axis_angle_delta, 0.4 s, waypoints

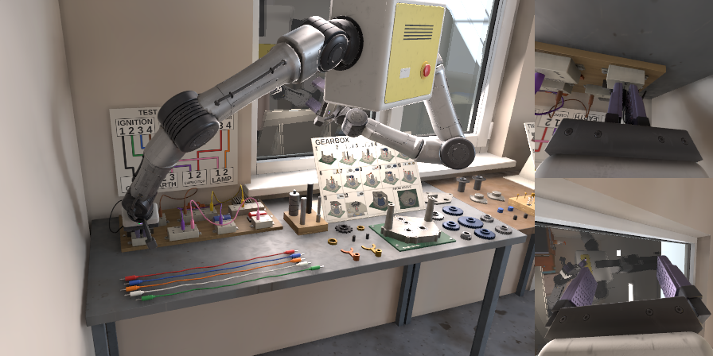R 283 -63 1185, 85 20 48, -52 38 76, 94. L 423 537 821, 50 -24 -83, 43 90 0, 9. Base. Camera -616 1082 1411, 65 -67 -35, -71 -70 3

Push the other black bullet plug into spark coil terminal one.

right position: 0.0 0.0 0.0
left position: -0.2 -0.2 -1.2; rotation: 0.35 0.93 -0.10 0.3; gripper: 0.0
base: 0.0 0.0 0.0
